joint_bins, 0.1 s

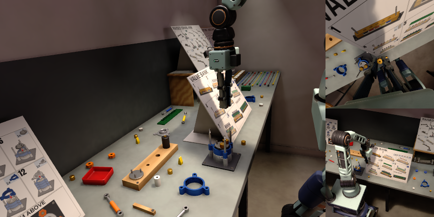R joints -18 8 -23 133 4 39 8, 360 -25 169, 0 -1 -100, -27 -96 1, 16. Torso joints 392. Base. Camera 167 706 411, 50 -80 -31, -86 -49 -12

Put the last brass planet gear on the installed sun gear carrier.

121 130 135 127 127 127 132 1 128 128 128 128
